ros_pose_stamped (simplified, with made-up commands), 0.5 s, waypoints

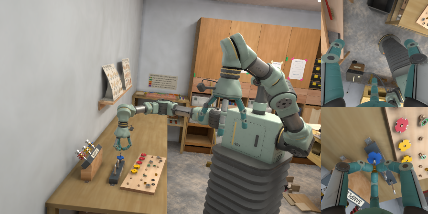R 407 -615 113, 0 0 -100, 26 96 0, 9, tips 0 -12 131, 11 6 131, -11 7 131. L 562 113 503, 0 0 -100, 0 -100 0, 142, tips 0 82 147, 71 -41 147, -71 -41 147. Base. Camera 1254 513 711, -69 -69 -22, -72 69 10
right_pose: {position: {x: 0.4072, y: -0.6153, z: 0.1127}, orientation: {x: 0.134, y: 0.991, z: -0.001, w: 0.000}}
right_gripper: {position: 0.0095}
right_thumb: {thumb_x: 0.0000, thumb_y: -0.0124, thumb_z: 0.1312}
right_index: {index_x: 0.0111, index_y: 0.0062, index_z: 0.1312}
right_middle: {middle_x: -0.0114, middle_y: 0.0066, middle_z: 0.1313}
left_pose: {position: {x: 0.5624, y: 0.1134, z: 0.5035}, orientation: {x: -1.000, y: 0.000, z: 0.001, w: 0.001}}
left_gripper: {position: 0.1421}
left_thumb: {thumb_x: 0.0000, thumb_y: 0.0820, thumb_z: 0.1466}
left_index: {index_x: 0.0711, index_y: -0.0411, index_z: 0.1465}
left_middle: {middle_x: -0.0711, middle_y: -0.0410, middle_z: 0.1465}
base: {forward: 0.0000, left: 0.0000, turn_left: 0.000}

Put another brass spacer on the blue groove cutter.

right_pose: {position: {x: 0.4055, y: -0.6157, z: 0.0989}, orientation: {x: 0.134, y: 0.991, z: -0.001, w: 0.001}}
right_gripper: {position: 0.0000}
right_thumb: {thumb_x: 0.0000, thumb_y: -0.0032, thumb_z: 0.1245}
right_index: {index_x: -0.0037, index_y: -0.0009, index_z: 0.1202}
right_middle: {middle_x: 0.0025, middle_y: -0.0013, middle_z: 0.1205}
left_pose: {position: {x: 0.5619, y: 0.1134, z: 0.5038}, orientation: {x: -1.000, y: 0.000, z: 0.000, w: 0.000}}
base: {forward: -0.0001, left: -0.0001, turn_left: 0.000}
